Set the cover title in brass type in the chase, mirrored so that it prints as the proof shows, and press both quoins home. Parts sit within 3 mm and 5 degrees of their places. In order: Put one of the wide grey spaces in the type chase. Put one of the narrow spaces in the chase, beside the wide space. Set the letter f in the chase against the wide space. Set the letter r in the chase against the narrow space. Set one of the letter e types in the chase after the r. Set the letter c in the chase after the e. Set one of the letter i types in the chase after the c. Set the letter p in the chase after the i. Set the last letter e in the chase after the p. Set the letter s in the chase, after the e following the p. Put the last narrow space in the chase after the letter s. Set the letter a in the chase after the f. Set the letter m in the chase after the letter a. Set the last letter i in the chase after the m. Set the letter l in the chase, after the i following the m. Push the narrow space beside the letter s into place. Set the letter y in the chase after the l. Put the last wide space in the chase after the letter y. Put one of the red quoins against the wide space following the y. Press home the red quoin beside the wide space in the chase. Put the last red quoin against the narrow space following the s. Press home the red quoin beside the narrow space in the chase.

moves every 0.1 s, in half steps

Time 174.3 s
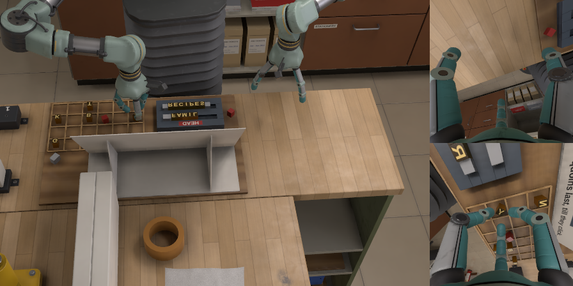C551 R447823544500600500435500424030t500477646i520511647m480511647e379749548 L555802554500600500402500481142t500582647i571459647m429459647e603736605

hold
R500510503499498498500
R498522501499496498500
R498532501
R498530501500496500500
R500520503
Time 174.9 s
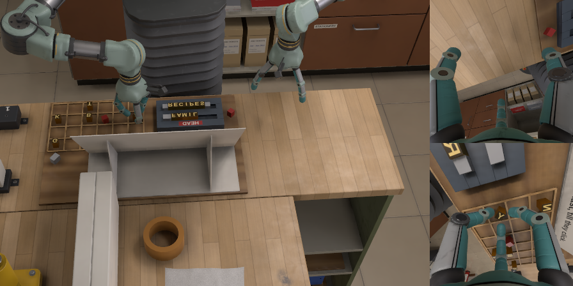C551 R447827544500600500436500423030t500477646i520511647m480511647e379752548 L555802554500600500402500481142t500582647i571459647m429459647e603736605

hold
R500502503
hold
hold
hold
Rt500505500i495498500m505498500
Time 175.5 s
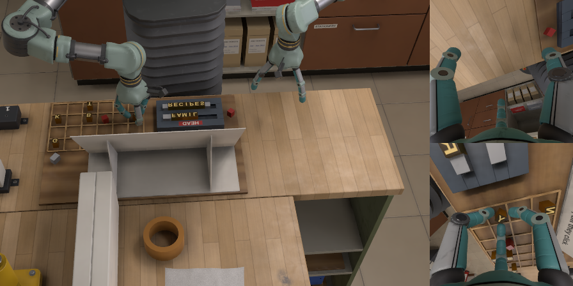C551 R447829544500600500437500423030t500477646i520511647m480511647e379753548 L555802554500600500402500481142t500582647i571459647m429459647e603736605

hold
Rt500505500i495498500m505498500
Rt500505500i495497500m505497500
Rt500505500i495497500m505497500
Rt500499500i499499500m502498500
Rt500503498i495497497m505497497
